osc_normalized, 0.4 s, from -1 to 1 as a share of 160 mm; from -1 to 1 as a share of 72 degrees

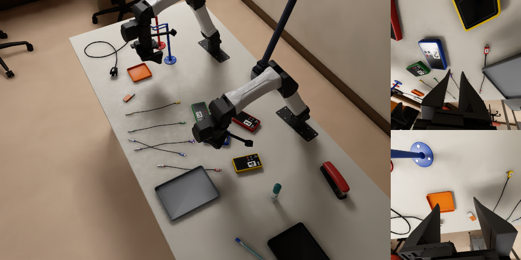R 398 -297 129, 4 2 -100, 6 100 2, 75. L 447 235 89, 0 -36 -93, 87 46 -18, 24. Camera 931 793 1178, -33 -49 -80, -82 58 -1

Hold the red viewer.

[0.000, 0.000, 0.000, 0.000, 0.000, 0.000, -1.00, 0.247, -0.037, -0.210, -0.132, -0.149, -0.328, 0.35]
